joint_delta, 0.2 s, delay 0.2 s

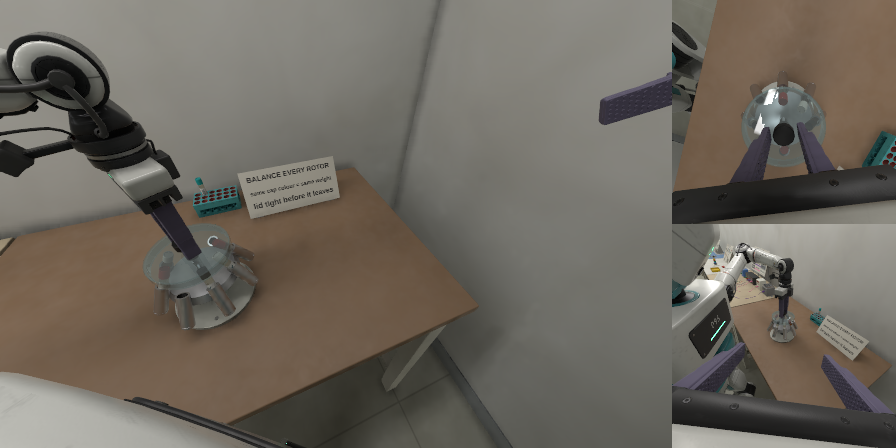R joints 80 61 -32 99 -41 92 -27, 370 -179 415, -4 87 -48, 100 0 -8, 128. L joints -13 112 23 123 -67 86 15, 341 354 171, 0 1 -100, 41 91 0, 44. Torso joints 360. Base. Camera 150 21 474, 70 18 -69, 25 -97 0

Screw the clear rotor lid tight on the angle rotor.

L508510486500505490611482 B500500500
